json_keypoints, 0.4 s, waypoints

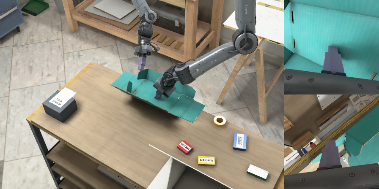R 181 -174 38, 74 36 -56, -3 86 51, 0. L 299 16 33, 1 -43 -90, -2 90 -43, 0. Base. Camera 1332 778 1380, -53 -45 -72, -59 80 -6
{"right": {"points": [91.5, -218.1, 105.3, 181.2, -183.0, 33.0, 180.5, -165.8, 43.3]}, "left": {"points": [298.0, 67.4, 141.5, 299.0, 25.1, 28.7, 299.4, 7.0, 37.2]}, "base": [0.0, 0.0, 0.000]}

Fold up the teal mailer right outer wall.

{"right": {"points": [120.5, -205.1, 61.8, 214.3, -173.5, -6.8, 213.7, -156.3, 3.3]}, "left": {"points": [296.1, 66.6, 132.1, 297.1, 25.4, 19.0, 297.5, 7.2, 27.4]}}
